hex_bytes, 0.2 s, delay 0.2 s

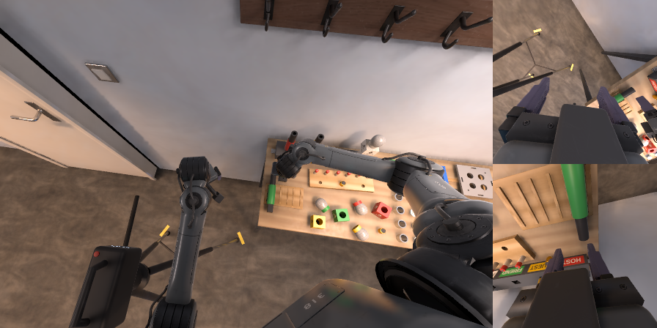R 151 868 295, 3 98 21, -99 0 16, 48. L -149 726 206, -6 99 10, 85 0 53, 94. Base. Camera 967, 0 93 36, 100 0 0

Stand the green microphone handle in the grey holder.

8D38387FD8029BD7FA7E5800800800800800800000800800800
